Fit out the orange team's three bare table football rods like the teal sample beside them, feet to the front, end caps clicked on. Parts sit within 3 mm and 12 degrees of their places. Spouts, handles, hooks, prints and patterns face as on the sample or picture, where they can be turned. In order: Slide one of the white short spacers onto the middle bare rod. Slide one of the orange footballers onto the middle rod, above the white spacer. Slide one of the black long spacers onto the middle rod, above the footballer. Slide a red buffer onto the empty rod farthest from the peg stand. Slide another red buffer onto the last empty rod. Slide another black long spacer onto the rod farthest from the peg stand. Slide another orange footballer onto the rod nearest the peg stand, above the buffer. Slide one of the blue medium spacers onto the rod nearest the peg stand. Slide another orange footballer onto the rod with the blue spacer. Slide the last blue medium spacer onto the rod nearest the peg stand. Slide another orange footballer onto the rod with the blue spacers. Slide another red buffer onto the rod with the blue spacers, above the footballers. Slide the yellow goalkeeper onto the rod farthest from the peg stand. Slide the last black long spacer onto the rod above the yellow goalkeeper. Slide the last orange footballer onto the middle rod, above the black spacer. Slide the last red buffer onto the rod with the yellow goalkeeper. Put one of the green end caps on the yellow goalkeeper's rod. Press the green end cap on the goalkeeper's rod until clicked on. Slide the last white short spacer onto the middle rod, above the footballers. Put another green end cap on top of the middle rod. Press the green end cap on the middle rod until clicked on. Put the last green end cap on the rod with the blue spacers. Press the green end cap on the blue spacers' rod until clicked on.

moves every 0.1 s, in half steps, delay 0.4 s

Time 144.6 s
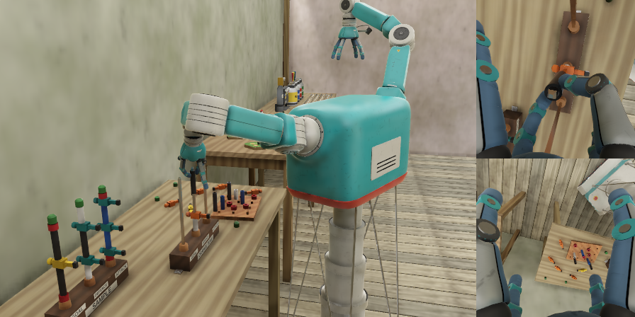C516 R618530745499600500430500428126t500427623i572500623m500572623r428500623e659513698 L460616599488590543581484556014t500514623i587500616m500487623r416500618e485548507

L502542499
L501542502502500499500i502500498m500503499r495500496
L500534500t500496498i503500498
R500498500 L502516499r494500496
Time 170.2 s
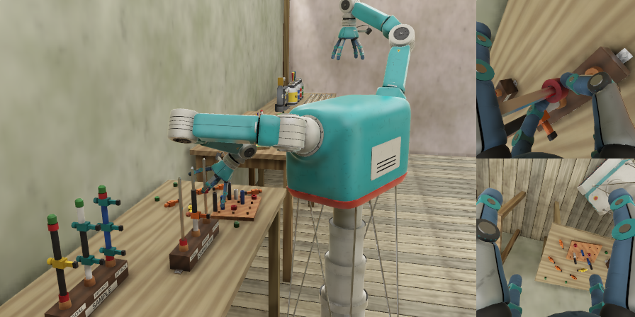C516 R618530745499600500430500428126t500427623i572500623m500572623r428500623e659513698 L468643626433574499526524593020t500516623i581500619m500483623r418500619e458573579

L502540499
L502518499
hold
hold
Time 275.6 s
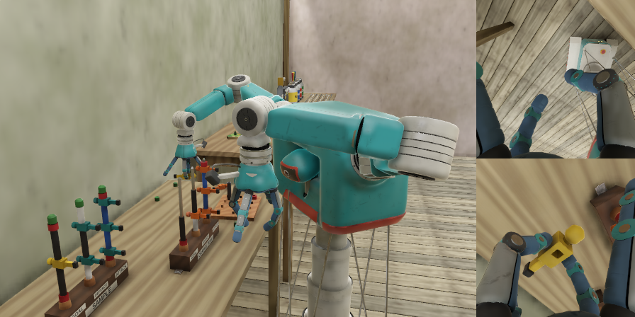C516 R448632652499600500500500400016t500486623i585500617m500515623r414500617e500557697 L508593453500600500408500538030t500522623i596500609m500478623r404500608e575549425

R503462471500462500500
R504462470500462500500
R504462473500462500500
R503462471500462500500
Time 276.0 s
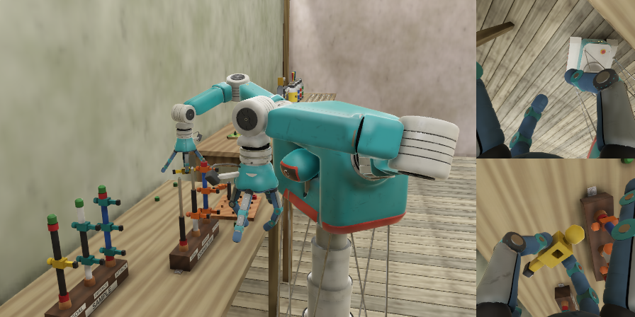C516 R448624646499600500528500404016t500486623i585500617m500515623r414500617e498556696 L508593453500600500408500538030t500522623i596500609m500478623r404500608e575549425

R503464471500462500500
R504462470500460500500
R503462471500462500500
R504462470500462500500
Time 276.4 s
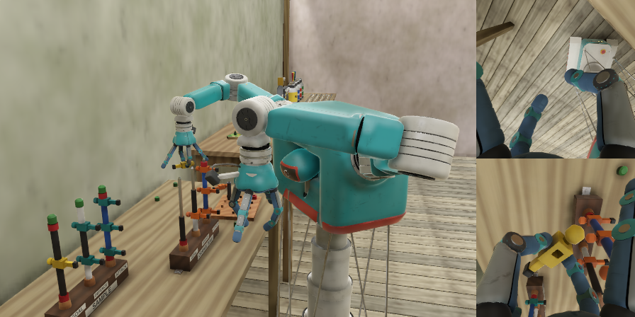C516 R448616640499600500554500416016t500486623i585500617m500515623r414500617e495555694 L508593453500600500408500538030t500522623i596500609m500478623r404500608e575549425

R503462471500462500500
R503462471498462499500
R503462471500462500500
R504462470500462500500e481490482
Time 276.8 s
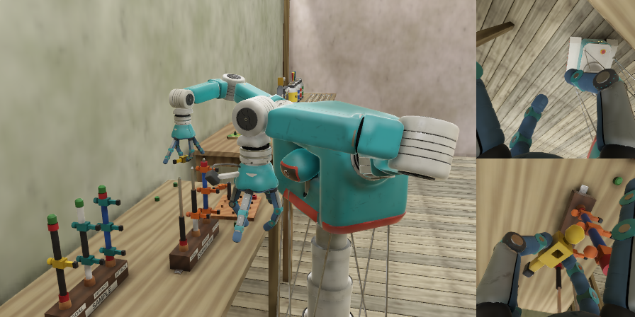C516 R449609633499600500576501435016t500486623i585500617m500515623r414500617e492555692 L508593453500600500408500538030t500522623i596500609m500478623r404500608e575549425

R504462470500462500500
R503462471500462500500
R503466471500462500500
R504468470500462500500
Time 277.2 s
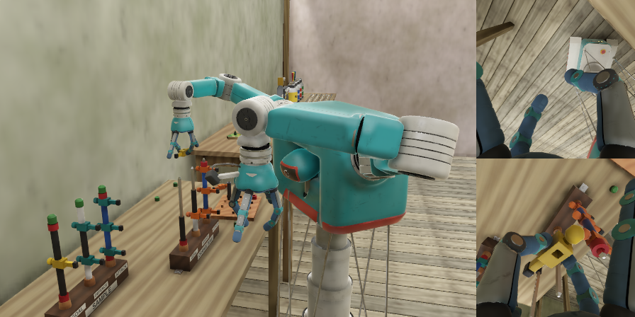C516 R449601627499600500591500459016t500486623i585500617m500515623r414500617e488554688 L508593453500600500408500538030t500522623i596500609m500478623r404500608e575549425

R504472465500460500500
R504478465500460500500
R503488463500462500500
R504494458500462500500
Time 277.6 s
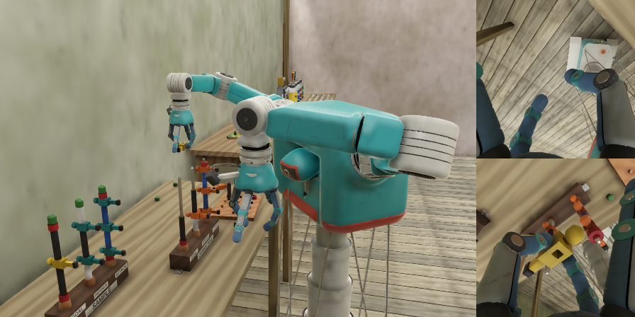C516 R450594620500600500599500487016t500486623i585500617m500515623r414500617e483553683 L508593453500600500408500538030t500522623i596500609m500478623r404500608e575549425

R505500456500462500500
R505502456499462502500e477502468
R505504456499462502500e479502469
R505504456500462500500e476504465
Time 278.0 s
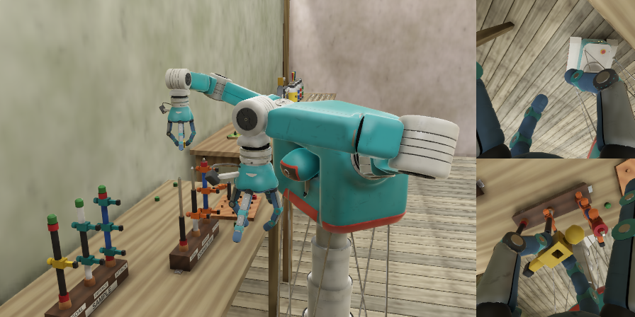C516 R450591612500600500599500516016t500486623i585500617m500515623r414500617e477553677 L508593453500600500408500538030t500522623i596500609m500478623r404500608e575549425

R505506456498462499500
R506506455498462499500
R506506455500462500500
R504504454500462500500
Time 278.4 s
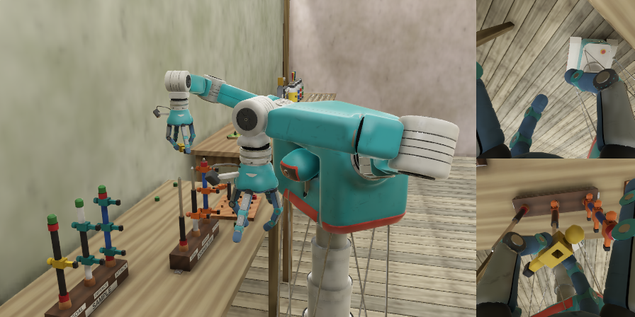C516 R451593602500600499590501543016t500486623i585500617m500515623r414500617e472554670 L508593453500600500408500538030t500522623i596500609m500478623r404500608e575549425

R505504456500462500500
R505504456499462502500
R505504456499462502500
R506504455500462500500
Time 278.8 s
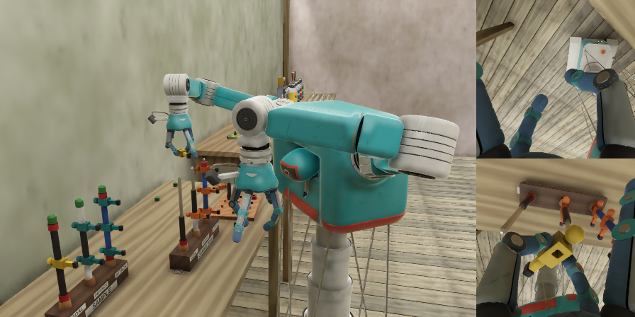C516 R451594592500600499574500567016t500486623i585500617m500515623r414500617e467556661 L508593453500600500408500538030t500522623i596500609m500478623r404500608e575549425

R504504454500462500500
R505504456500462500500
R504502465500468500500e493498468
R503500474499478502500
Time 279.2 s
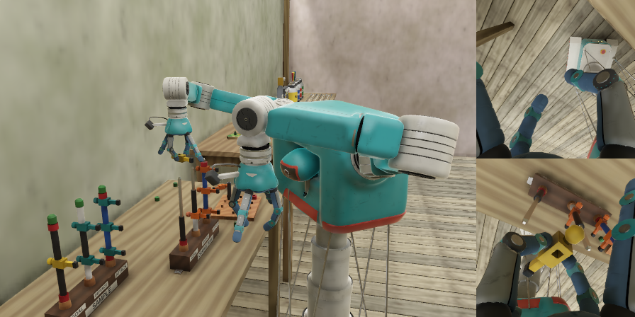C516 R452596582500600499552500585016t500486623i585500617m500515623r414500617e463558652 L508593453500600500408500538030t500522623i596500609m500478623r404500608e575549425

R504500486499488502500
R503498495500494500500
hold
hold
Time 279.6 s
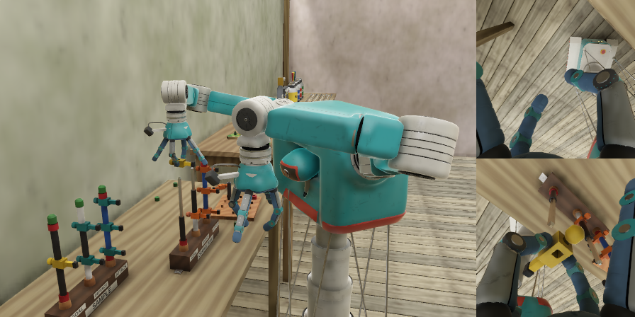C516 R452597575500600499531501595016t500486623i585500617m500515623r414500617e462558645 L508593453500600500408500538030t500522623i596500609m500478623r404500608e575549425

R502498501
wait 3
R501520498499500497500t500507496m500489495r501500501
R501542498t500506497m500491496
R500546500
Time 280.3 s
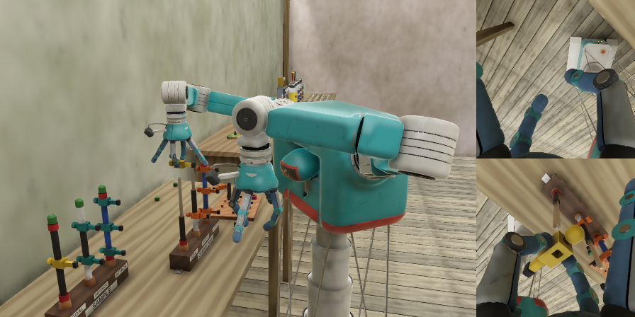C516 R453597574500600499528501596016t500486623i585500617m500515623r414500617e461559644 L508593453500600500408500538030t500522623i596500609m500478623r404500608e575549425

R502538501t500506498m500492497
R502536501t500505498i501500499m500493497r498500499
R503536499502498501500
R503528499507498511500i502500499r497500498
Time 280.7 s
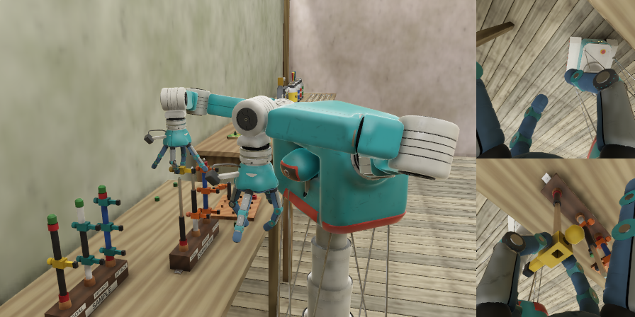C516 R452604574502600499528500596016t500486623i585500617m500515623r416500618e461563645 L508593453500600500408500538030t500522623i596500609m500478623r404500608e575549425

R504516498515500522500
R505512499518500529500i504500497m500493497
R505512499518498529500r499500499
R504514498519498527500r499500499e499476462
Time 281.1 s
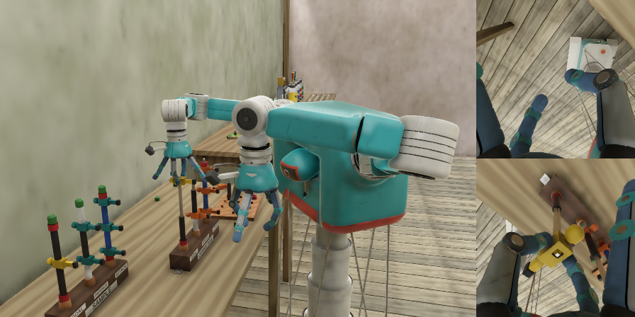C516 R452612574499600501527499596016t500486623i584500618m500516623r414500617e460566644 L508593453500600500408500538030t500522623i596500609m500478623r404500608e575549425

R504514498519498527500i499500501e502462457
R505514499519496527500t500504498i498500501e504464454
R505516499519496527500e505468452
R504516500521494528500i500500499r496500497e507468448
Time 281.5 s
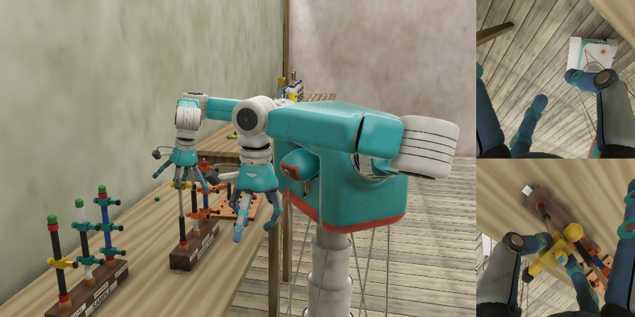C516 R453615573478596515528491596016t500486623i587500616m500516623r414500617e460563637 L508593453500600500408500538030t500522623i596500609m500478623r404500608e575549425

R504516500519494527500i499500501e510470443
R505516499519494527500i498500501e511474442
R504520500518494524500e513482438
R503534502512496516500e506502457
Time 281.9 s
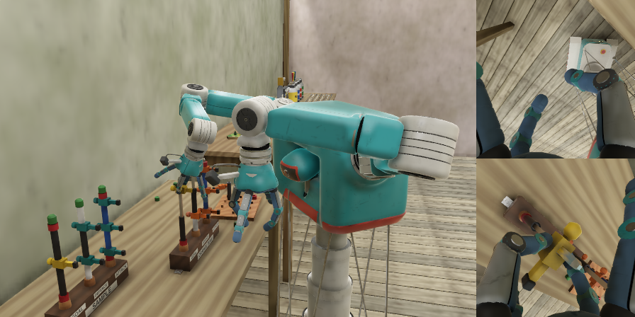C516 R453619573458587527527483595016t500486623i585500617m500516623r415500618e461555627 L508593453500600500408500538030t500522623i596500609m500478623r404500608e575549425

R502548501
R502556501
R502554501
R502546501
